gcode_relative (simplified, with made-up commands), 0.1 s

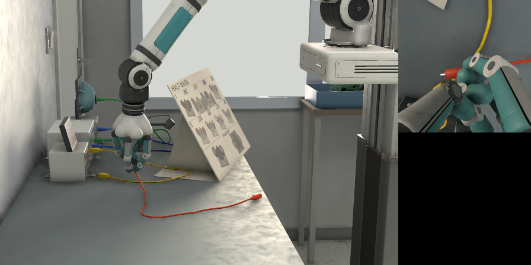R 666 136 45, 6 -12 -99, 73 69 -4, 21, tips 0 32 91, 12 -6 147, 5 12 147, 7 -8 129, 18 4 106. Base. Camera 616 1827 515, -8 -97 -22, -100 8 1

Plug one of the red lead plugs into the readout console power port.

G91 G1 X2.0 Y-2.1 Z0.5 A0.0 B0.0 C2.0 S21.9
